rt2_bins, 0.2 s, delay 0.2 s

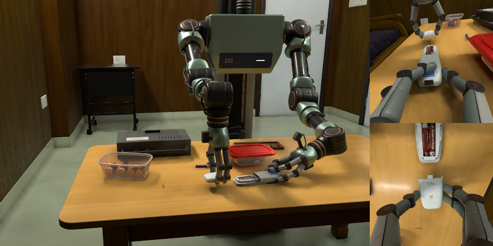R 660 -207 40, 0 1 -100, 97 23 0, 42, tips 0 -30 145, 12 29 147, -12 29 147. L 616 -23 22, 22 -91 -35, -97 -17 -17, 26, tips 0 27 145, 12 2 143, -12 -33 147. Base. Camera 1549 -361 420, -97 7 -24, 7 100 0

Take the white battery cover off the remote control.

0 128 128 125 128 128 128 200 128 128 128 128 128 128 128 128 128 128 128 128 128 128 128 233 128 128 128 128 128 128 128 128 128 128 128 128
